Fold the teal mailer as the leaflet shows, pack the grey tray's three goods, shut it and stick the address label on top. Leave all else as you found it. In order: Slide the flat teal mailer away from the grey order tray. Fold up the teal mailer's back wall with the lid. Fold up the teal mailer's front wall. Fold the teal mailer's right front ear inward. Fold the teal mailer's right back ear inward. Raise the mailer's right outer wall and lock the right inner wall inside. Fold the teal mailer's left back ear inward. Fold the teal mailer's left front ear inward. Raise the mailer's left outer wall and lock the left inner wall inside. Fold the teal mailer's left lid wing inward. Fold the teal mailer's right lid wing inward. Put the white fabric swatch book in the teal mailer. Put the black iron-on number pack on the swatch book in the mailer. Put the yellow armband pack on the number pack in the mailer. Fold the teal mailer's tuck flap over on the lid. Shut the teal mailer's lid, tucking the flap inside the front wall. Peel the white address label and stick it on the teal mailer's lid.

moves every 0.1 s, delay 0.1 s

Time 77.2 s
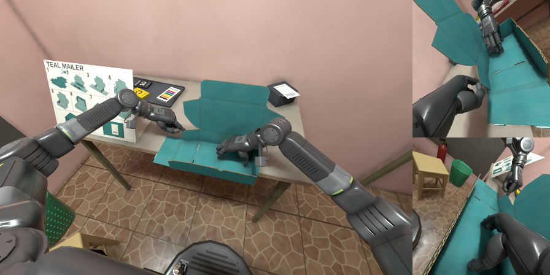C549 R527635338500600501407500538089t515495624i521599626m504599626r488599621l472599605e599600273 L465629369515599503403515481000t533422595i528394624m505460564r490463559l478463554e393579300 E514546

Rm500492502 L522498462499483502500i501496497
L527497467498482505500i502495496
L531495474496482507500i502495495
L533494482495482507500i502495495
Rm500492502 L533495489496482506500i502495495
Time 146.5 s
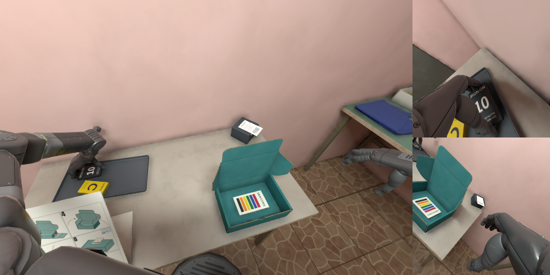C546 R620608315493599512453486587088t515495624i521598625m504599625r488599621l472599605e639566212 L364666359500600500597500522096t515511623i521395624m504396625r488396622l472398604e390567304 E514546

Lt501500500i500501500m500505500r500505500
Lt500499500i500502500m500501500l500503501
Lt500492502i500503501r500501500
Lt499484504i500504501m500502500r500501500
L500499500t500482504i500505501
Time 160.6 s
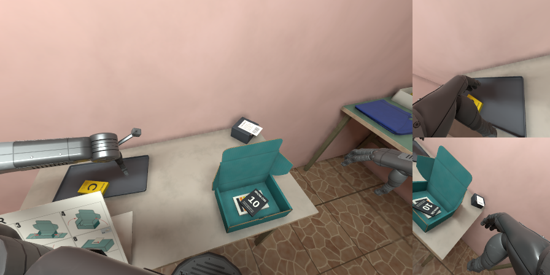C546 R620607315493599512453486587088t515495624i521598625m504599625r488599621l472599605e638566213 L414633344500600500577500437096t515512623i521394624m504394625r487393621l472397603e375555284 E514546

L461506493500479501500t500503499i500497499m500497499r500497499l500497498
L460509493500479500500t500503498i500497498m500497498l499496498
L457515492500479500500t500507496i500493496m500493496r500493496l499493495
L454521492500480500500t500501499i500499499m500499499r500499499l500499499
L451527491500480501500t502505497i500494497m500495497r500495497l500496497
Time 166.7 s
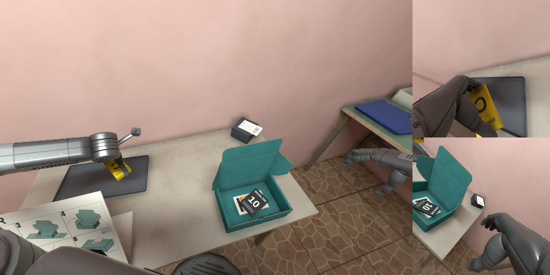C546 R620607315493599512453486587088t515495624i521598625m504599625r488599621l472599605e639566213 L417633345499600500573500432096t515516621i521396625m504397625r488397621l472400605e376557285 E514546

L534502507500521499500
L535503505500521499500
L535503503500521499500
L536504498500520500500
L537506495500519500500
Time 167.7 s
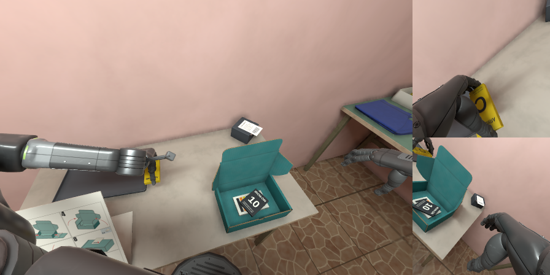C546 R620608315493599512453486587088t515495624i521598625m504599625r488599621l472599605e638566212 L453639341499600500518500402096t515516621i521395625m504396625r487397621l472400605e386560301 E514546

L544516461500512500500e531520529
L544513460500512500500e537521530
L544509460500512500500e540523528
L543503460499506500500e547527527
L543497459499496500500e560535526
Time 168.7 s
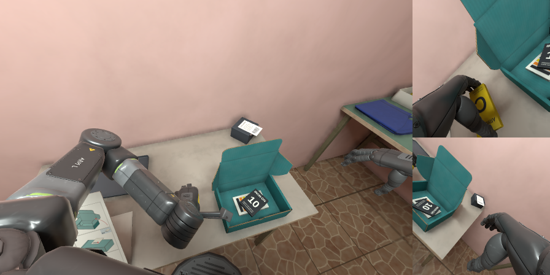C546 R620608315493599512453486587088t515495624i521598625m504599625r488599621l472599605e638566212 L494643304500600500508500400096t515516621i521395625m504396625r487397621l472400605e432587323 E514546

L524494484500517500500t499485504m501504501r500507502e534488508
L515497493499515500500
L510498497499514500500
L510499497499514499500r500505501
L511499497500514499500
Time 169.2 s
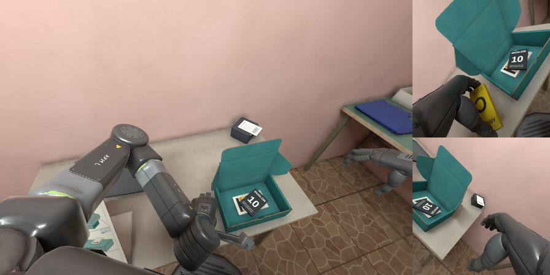C546 R620608315493599512453486587088t515495624i521598625m504599625r488599621l472599605e638566213 L506640295499600500485500401096t515517621i521396625m504397626r487397622l472400605e447584326 E514546

L511498497500514500500
L511498498500513500500
L519498501500514500500e510486505
L535499508500515499500e518483505
L549500515500517500500e523482505
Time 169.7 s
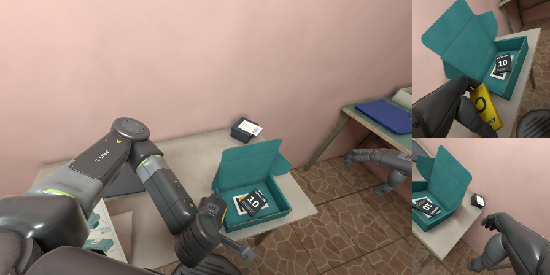C546 R620608315493599512453486587088t515495624i521598625m504599625r488599621l472599605e638566213 L512640294500600500463500407096t515516621i521395625m504397626r487397622l472400605e449579328 E514546

L556501520500517500500e524484503
L555502523500518500500e522484502
L553502526500518499500e518484502
L549504530500520499500e513485502
L544505533500520499500e512487501
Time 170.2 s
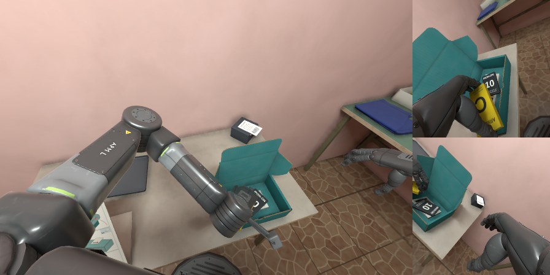C546 R620608315493599512453486587088t515495624i521598625m504599625r488599621l472599605e638566212 L536641303499600500438499422096t515516621i521395625m504397626r487397622l472400605e459571329 E514546

L537512533500519499500e510493500
L526522527500514499500e508504498
L513531518500508499500e506514496
L503536510
L499532505500501499500t500485504m499503500
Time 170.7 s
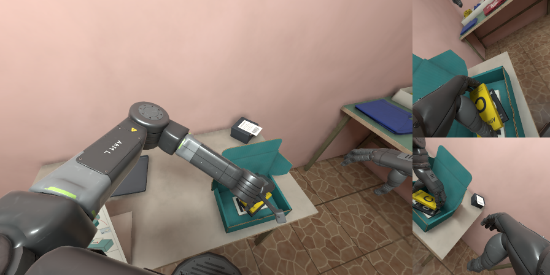C546 R620608315493599512453486587088t515495624i521598625m504599625r488599621l472599605e638566212 L552649316499600500420499440096t515516621i521395625m504397626r487397622l472400605e464570329 E514546

L498525502
L498515500
hold
Lt500493502i500503501m500502500r500502501
Lt499500500i500501500m501500500r501500500
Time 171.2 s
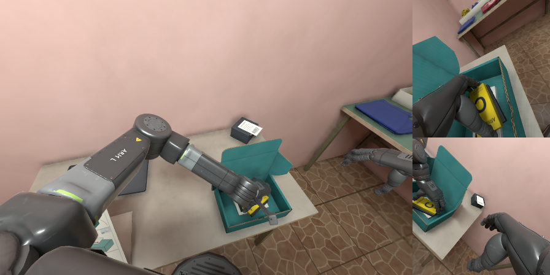C546 R620608315493599512453486587088t515495624i521598625m504599625r488599621l472599605e638566213 L553659318500600500419500441096t515517621i521395625m504396625r487397622l472400605e464577327 E514546

Lt500501500i500499500m500499501r500499500l500499500
Lt500501499i500499500m500498500r500499500l500498499
Lt500501499i500498500m500498500r500498500
Lt500502498i500498499m500497498r500497500l500497498
Lt500505496i500492494m500492495r500491496l500493495
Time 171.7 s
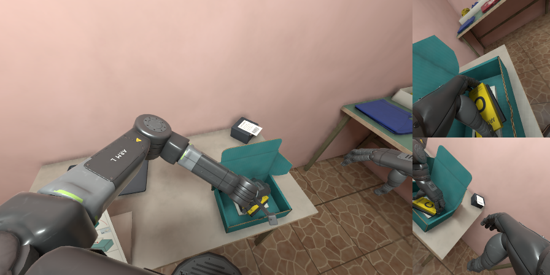C546 R620608315493599512453486587088t515495624i521598625m504599625r488599621l472599605e638566212 L553660318500600500419500441096t515520619i521393624m504394626r487395622l472399604e464577327 E514546

Li500490494l501493495
L499499500t500501499i500494496r500494496l500492495
Lt500497502i500499500m500498499
Li500502501
Lt500497500i500502501l499496497
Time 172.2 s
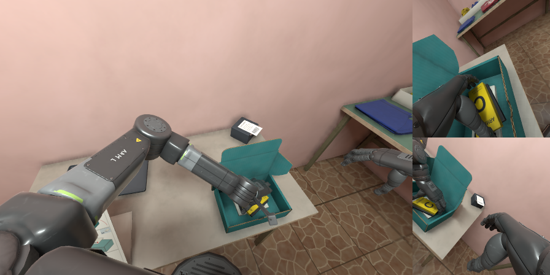C546 R620608315493599512453486587088t515495624i521598625m504599625r488599621l472599605e638566212 L552660318500600500419500441096t515523618i521384618m504386621r487386617l473392600e464577327 E514546

hold
hold
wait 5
L499479498
L499460497500499500500t500501500i500499500m500499500e500473507
L498450496501496500500t500497501i500501500m500501500e500468508
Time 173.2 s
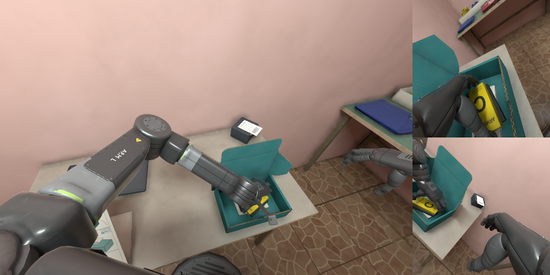C546 R620608315493599512453486587088t515495624i521598625m504599625r488599621l472599605e638566212 L552658318500600500419500441096t515520618i521386619m504386621r487386617l472390598e464577327 E514546

L495456495500491500500t500499501i500502501m500501501r500501501l499500500e502474505
L493463493500486500500t500498501m500501500
L492467493500482500500t500495501i500503501m500501500r500502501l500501500
L491472492500480500500t500501500i500499500m500499500
L491472493500479500500t500498501i500501500m500501500r500502501
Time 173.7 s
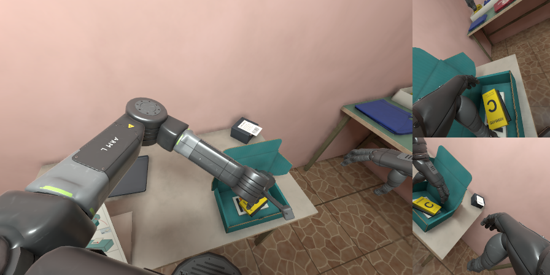C546 R620608315493599512453486587088t515495624i521598625m504599625r488599621l472599605e638566212 L551639315500600500430500429096t515517619i521388620m504387621r487387618l472391599e464566330 E514546

L490473493500479501500t500503500i500499500m500500501r500501501l499498499e512491499
L490473493500479501500t500501500r500502501l499499499e515490498
L491473492500479500500t500496501i500502501m500501500r500501501e515490498
L491473492500479500500t500497501i500503502m500504502r500502501l500501500
L490473492500480500500i500501500m500501500
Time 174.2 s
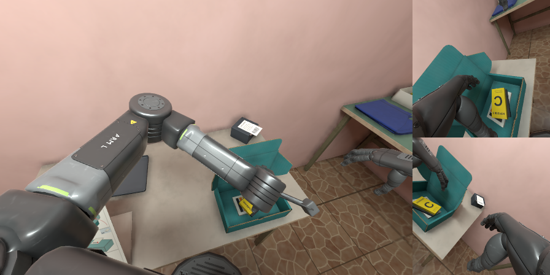C546 R620608315493599512453486587088t515495624i521598625m504599625r488599621l472599605e638566212 L547626312500600500459500409096t515517620i521388620m504387622r487389619l472393600e468562329 E514546

L490473493500479501500t500495502i500501501m500501501r500502501l500501501
L490473493500479500500t500500502i500502502m500502502e516488496
L491473493500479500500t500499500i500501500m500501500r500502501l500501501e518484495
L490472493500479500500t500502500i500502501m500501501r500501501l500501501
L490473493500479501500t500499500i500502501r500502501l500502501e516485495
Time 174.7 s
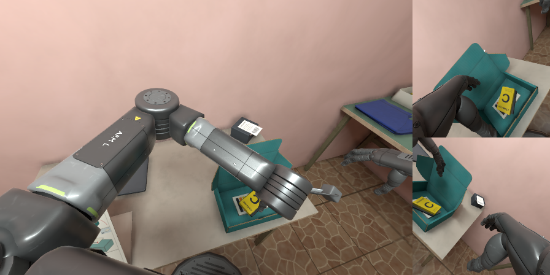C546 R620608315493599512453486587088t515495624i521598625m504599625r488599621l472599605e638566212 L542614309500600500492500400096t515513622i521391623m504391624r487391620l472394601e475558328 E514546

L490473493500479501500t500494502i500504502m500502501e516477495
L491474493500480500500t500498501i500503502m500503502e515467493
L494482495500486500500t500497501m500501500e510475495
L496492497t500503500m500501501l500499500e505486497
Lt500499500i500502500m500502500e502496499
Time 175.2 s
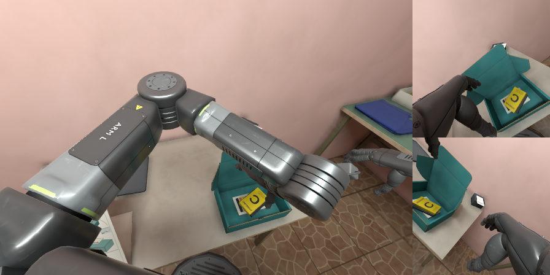C546 R620608315493599512453486587088t515495624i521598625m504599625r488599621l472599605e638566213 L539602306500600500524500403096t515511623i521395624m504393625r487393621l472396602e480547326 E514546

Lt500502500i500498500m500501501l500502501
L499499500l500501501
hold
hold
hold
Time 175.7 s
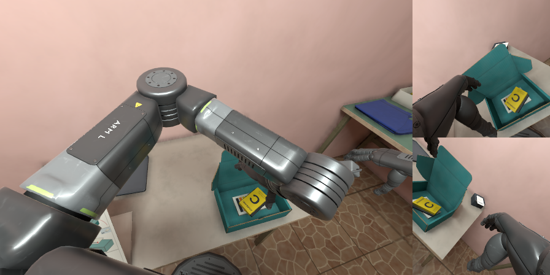C546 R620608315493599512453486587088t515495624i521598625m504599625r488599621l472599605e638566213 L538602306500600500525500403096t515512623i521395624m504393625r487393621l472396602e481546326 E514546

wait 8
B499499501
B497495507
B493488518
B489480532
B484471544
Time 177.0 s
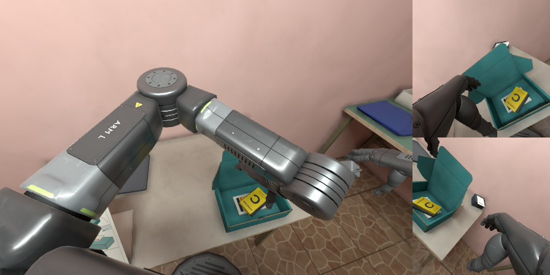C546 R620608315493599512453486587088t515495624i521598625m504599625r488599621l472599605e639566212 L539602306500600500525500403096t515512623i521394624m504393626r487393621l472396602e482546325 E514546

B481464555
B478458564
B476454571
B474450577
B474447581
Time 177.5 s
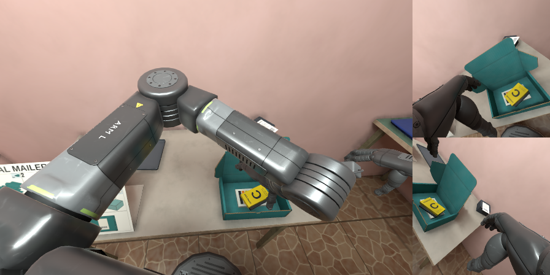C546 R620608315493599512453486587088t515495624i521598625m504599625r488599621l472599605e638566213 L539602306500600500525500403096t515512623i521394624m504393626r487393621l472396602e481546326 E514546

B474447581
B474448579
B474449577
B476453571
B478458565
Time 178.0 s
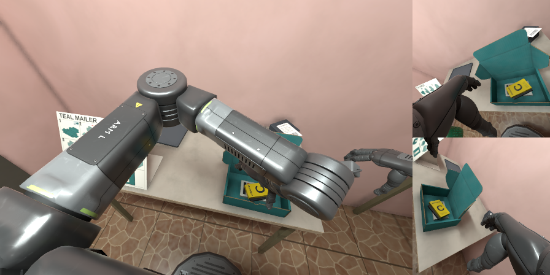C546 R620608315493599512453486587088t515495624i521598625m504599625r488599621l472599605e637566213 L538602306500600500525500403096t515512623i521394624m504393626r487393621l472396602e481546326 E514546

B481465555
B485472544
B489479532
B493488519
hold
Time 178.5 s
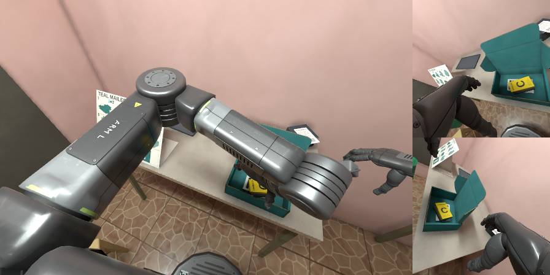C546 R619608315493599512453486587088t515495624i521598625m504599625r488599621l472599605e637566214 L538602306500600500525500403096t515512623i521394624m504393626r487393621l472396602e479546327 E514546

hold
hold
hold
hold
hold
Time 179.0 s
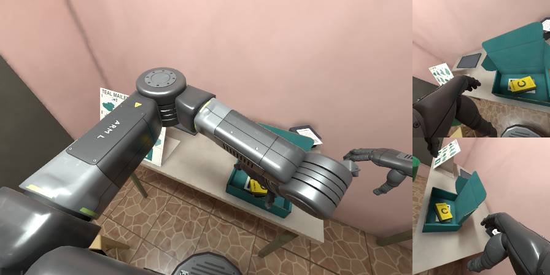C546 R620608315493599512453486587088t515495624i521598625m504599625r488599621l472599605e638566212 L538602306500600500525500403096t515512623i521394624m504393626r487393621l472396602e481546325 E514546

hold
hold
hold
hold
R499499500
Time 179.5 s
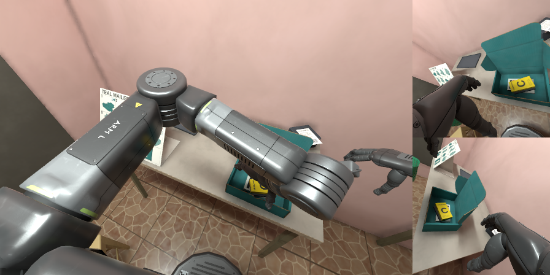C546 R620608315493599512453486587088t515495624i521598625m504599625r488599621l472599605e638566213 L538602306500600500525500403096t515512623i521394624m504393626r487393621l472396602e481546326 E514546

R500503500e500505500 L500503499e502505499
R499510499e499514500 L500510499e502512500
R499518499e499522500 L499519499e502519500
R498525499e499527500 L498525500e502523501
R499528500e500529500 L498528500e503526501
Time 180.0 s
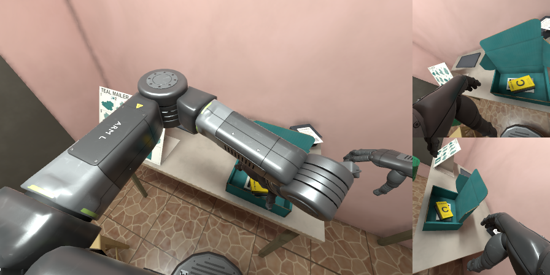C546 R620609315493599512453486587088t515495624i521598625m504599625r488599621l472599605e637568212 L539603306500600500525500403096t515512623i521394624m504393626r487393621l472396602e481547326 E514546

R498528500e500529501 L499527500e503527501
R499525501e500527501 L499526500e504526501
R499523500e500524501 L499523500e503523502
R499520500e501522500 L499521500e503520502
R499521500e501521500 L499521500e504521502
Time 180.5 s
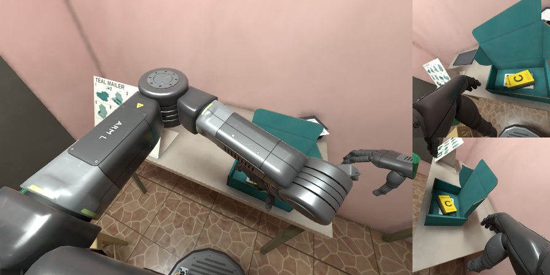C547 R619610313493599512453486587088t515495624i521598625m504599625r488599621l472599605e637569211 L538604304500600500525500403096t515512623i521394624m504393626r487393621l472396602e481547325 E514546

R499523500e501523501 L499523500e504523503
R499523500e501523500 L499523500e504523503
R499521500e501523500 L499521500e505521503
R499515500e501522500 L498516499e505518503
Re500520500
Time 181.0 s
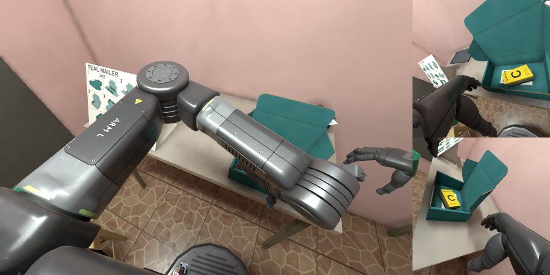C549 R619609310493599512453486587088t515495624i521598625m504599625r488599621l472599605e636567207 L537603300500600500525500403096t515512623i521394624m504393626r487393621l472396602e482545323 E514546

hold
hold
hold
hold
hold
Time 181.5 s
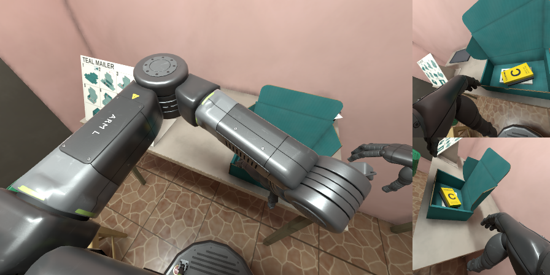C549 R618606308493599512453486587088t515495624i521598625m504599625r488599621l472599605e636567205 L537600298500600500525500403096t515512623i521394624m504393626r487393621l472396602e482543322 E514546

hold
hold
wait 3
R497503503497503506500 L507488511503505496500t500496502i500504502m500502500r500503500l500501501e494476499
R495507507493507511500 L514476522506510492500t500493502i500507502m500505500r500506500l500503502e486465500
R494509509491509515500 L519467530509514489500t500494501i500508501e481466500
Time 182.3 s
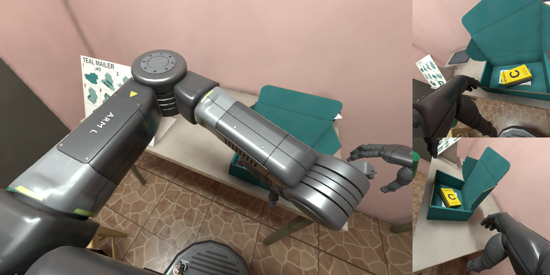C549 R618607308489599510456486589088t515495624i521598625m504599625r488599621l472599605e636568206 L538598301503600502521502402096t515511623i521396625m504394626r487395621l472396602e481542322 E514546

R493510510491509515500 L519468530508514489500t500493501m500506500r500507500l500505503e479473501
R493509510491509515500 L520466531509514488500t500491500i500503500m500510500r500506500l500508504e478476501
R493509510491509515500 L519467531509514489500t500491500i500506500m500512500r500508500l500509504e476480502
R494509509491509515500 L519467530509515489500i500505500m500511500l500509503e477489503
R494510509491509515500 L519468530508515488500t500496499i500507500m500505500r500507500l500504502e477493503
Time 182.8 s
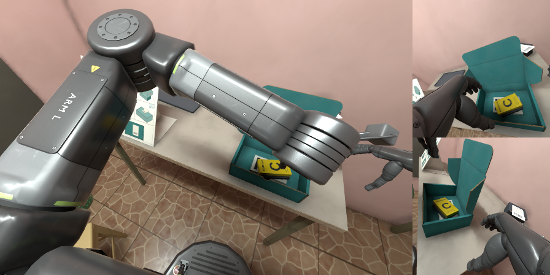C549 R614612313466594499472491596088t515495624i521598625m504599625r488599621l472599605e634578214 L549583316522597513499514401075t515497625i521407626m504408625r487406621l472407608e471528322 E514546

R494509509491509515500 L520468529508514488500t500492500i500510500m500505500r500506500l500507501
R494508509492509515500 L519469528508514488500t500494500i500506500m500505500r500507500l500507501
R494509509491509515500 L519472527509514488500t500492500i500509500m500505500r500505500
R493509509491509515500 L519475525509514488500t500497500i500504500m500505500r500507500l500504500
R492508510491509515500 L520479522509514488500t500497500i500505500m500505500l500504500
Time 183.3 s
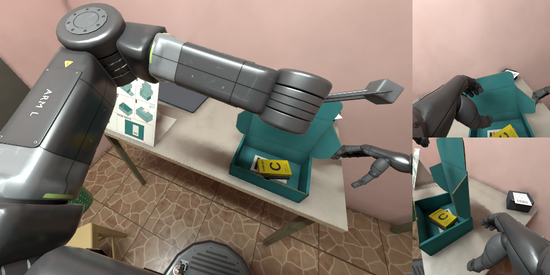C549 R611616317442581492488501599088t515495624i521598625m504599625r488599621l472599605e632585220 L560568329543589518480529406057t515488625i521418626m504416626r488415621l472417610e460526324 E514546

R492508510492508514500 L521481521508514489500t500497500i500505500m500505500r500505500l500504500e490509504
R491508510492507513500 L520483519508514489500i501505500m500505500r500505500l500504500e492511504
R489508511492506513500 L520484519509514488500t500495500i501506500m500505500r500505500l500504500e492514505
R486507513493504512500 L520485519509514488500i500505500m500505500r500505500l500504500e494517504
R481507515494501510500 L519486518508513489500t500496500m500505500r500505500l500504500
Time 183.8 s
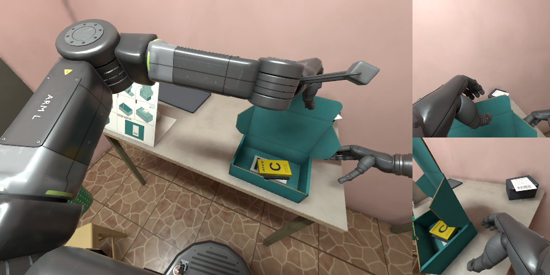C549 R606620322424565490498513599088t515495624i521598625m504599625r488599621l472599605e629591226 L571559339562577517466546418044t515484625i521426626m504424626r488423621l473423609e455531326 E514546

R472506519496495506500 L512490511505509492500t500495500
R467505521498490503500 L505494504t500497499i500502499m500501499
R473503515 Lt500492498i500504499m500502499
R487501506500496500500 L498498499t500499500i501500500m500501500
Li500499500
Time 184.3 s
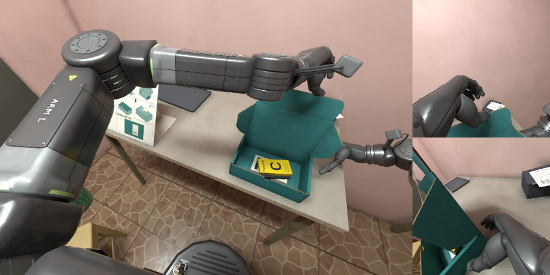C550 R595622329421558480488518598088t515495624i521598625m504599625r488599621l472599605e624596238 L576556343570570515462553424032t515476624i521431625m504429625r488428621l473426609e454535326 E514546

hold
Li500499500
R497499498500504499500 L499504500t500497499i500501500m500501500r500501500l500501500
R494499495500509499500 L499514499t500499500
R491499492500514500500 L499521498t500499500i500499500r500503500l500503500
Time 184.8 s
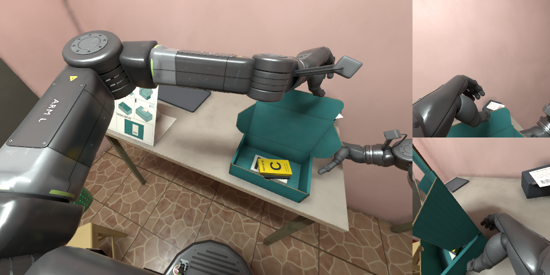C550 R594622329421558482491518598088t515495624i521598625m504599625r488599621l472599605e624596238 L576556343570570515463553424033t515477624i521429625m504429625r488428621l473427609e454536327 E514546

R490499490500515500500 L499524497t500494499i500502500m500501500
R491498490500512500500 L499521498t500498500i500501500m500502500l500501500e500515502
R492498490500507500500 L499520499t500496500i500504500m500504500r500504500l500503500e501512501
R494498493 L499514499t500501500i500501500m500501500r500503500
Lt501488497i500506499m500503499
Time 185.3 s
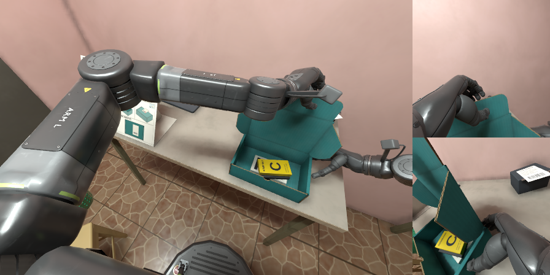C549 R591623326419558497509518598088t515495624i521598625m504599625r488599621l472599605e626596226 L576568343570570515463554424026t515473624i521432625m504433625r488432621l473430609e454544328 E514546

Lt500499500i500501500m500501500
Lt500496500i500502500m500502500
Lt501490497i500505499m500504499r500504500l500505500
Lt500499501i500503501m500504500
Lt499500501m500504500r500504500l500505500
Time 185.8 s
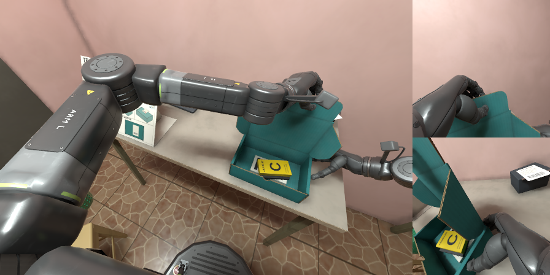C549 R590623325419558497509518598089t515495624i521599625m504599625r488599621l472599605e626596225 L576569343570570515463553424012t516464622i521437624m504436624r488435621l473434610e455545328 E514546

Lt499503502i500502501m500503501r500504500l500506500
Lt499499501i500505500m500504501r500504500l500506500
Lt500497500i500506499m500504500r500504500l500506500
Lt500496500i500506500m500505500r500505500l500506500
Lt500496500i500505500m500506500r500504500l500505500
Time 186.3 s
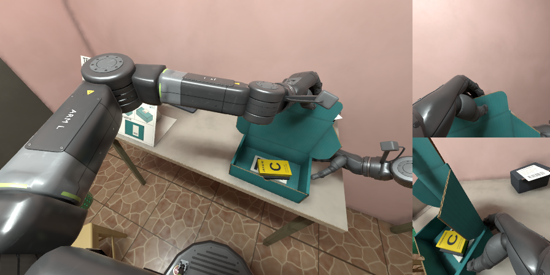C549 R590623325419558497509518598089t515495624i521599625m504599625r488599621l472599605e626596225 L576569343570570515463553424008t515465624i521442625m504442625r488442621l473443610e455545328 E514546

Lt500496500i500501500m500505500r500505500
Lt500501500i500500499m500505500r500505500
Lt501486495i499509497m500502498r500506500l500502500
Lt503474488i499517493m500505496
Lt504465482i498521491m500507495
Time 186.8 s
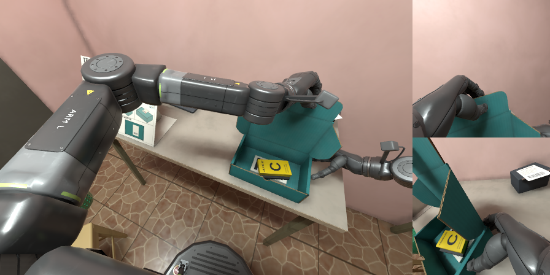C549 R590623325419558497509518598089t515495624i521599625m504599625r488599621l472599605e626596225 L576569343570570515463553424001t515462624i521444626m504448625r488449622l473447610e455545328 E514546

Lt504468483
L497499497503500499500i496521491l500503499
Ri500500501 L495501493508500496500m501506497
L493503489512500494500l501503499
Ri500499501 L493504488514500493500t501469484i495521490l501501500
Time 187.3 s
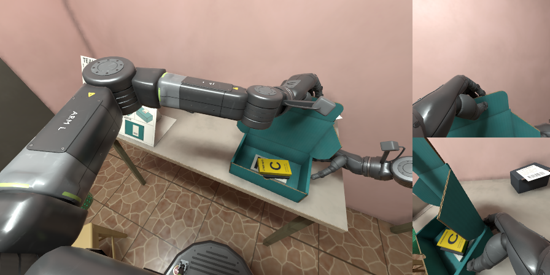C549 R590623325419558497509518598089t515495624i521600625m504599625r488599621l472599605e626595225 L575569341572567518464558427000t517460623i524445626m503449624r488451622l473450609e454547329 E514546

L493505488514500493500
Ri500498500 L493506488514500493500e499526499
Ri500497500 L493511488514500493500e497527499
L493517488514499493500l503501499e500532497
Ri500497501 L493523489514499492500e500536496
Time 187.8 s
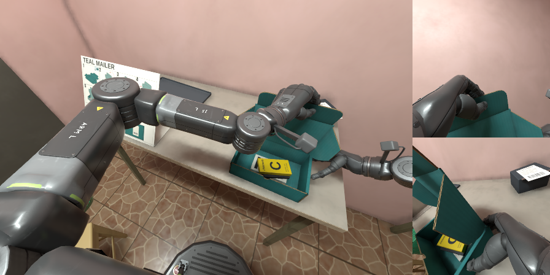C549 R590623326419558497509518598089t515495624i521600625m504599625r488599621l472599605e627595225 L573571336579553531470577443000t517458623i521445626m504449624r488451622l472449609e452558329 E514546

L495528491513499493500t501471485i498522489m501508496r501505498l502502499
L496532494512499493500t503471484i498521490m501508496l499501499
R499499500i501495501 L498535496512499494500
L499536498512500494500
Rm500498501 L499535500512500494500e504530490
